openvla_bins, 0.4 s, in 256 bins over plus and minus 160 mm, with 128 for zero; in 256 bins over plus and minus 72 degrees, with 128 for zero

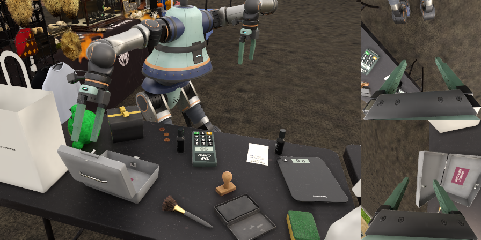R -260 47 756, -21 98 -1, 34 8 94, 66. L 299 -277 1262, 0 87 50, 69 -36 63, 80. Camera 645, 0 -87 -50

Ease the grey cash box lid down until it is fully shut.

127 133 127 128 128 128 212 128 128 128 128 128 128 255
